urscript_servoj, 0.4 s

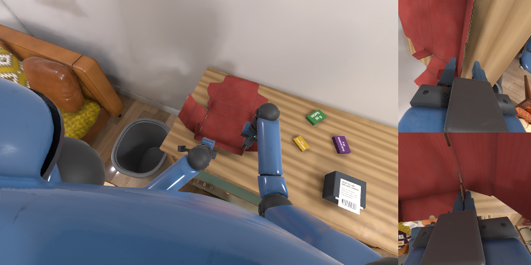R joints -16 15 88 7 -110 24, 475 -71 57, -15 8 -99, -10 -99 -7, 6. L joints -34 -20 122 -18 -73 -58, 400 83 78, 57 -2 -82, -82 4 -57, 40. Torso joints 679. Base. Camera 90 21 825, 43 15 -89, 33 -94 0
servoj([-0.2865, 0.2563, 1.5422, 0.1279, -1.9159, 0.4199]) # right
rq_move(238) # right
servoj([-0.5860, -0.3408, 2.1309, -0.3149, -1.2739, -1.0170]) # left
rq_move(146) # left
set_torso([0.679])
set_base([0.000, 0.000, 0.0000])

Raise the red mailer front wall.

servoj([-0.2866, 0.2594, 1.5327, 0.1286, -1.9169, 0.4217]) # right
rq_move(255) # right
servoj([-0.5475, -0.3146, 1.9659, -0.3612, -1.0514, -0.9825]) # left
rq_move(255) # left
set_base([0.000, 0.000, -0.0002])
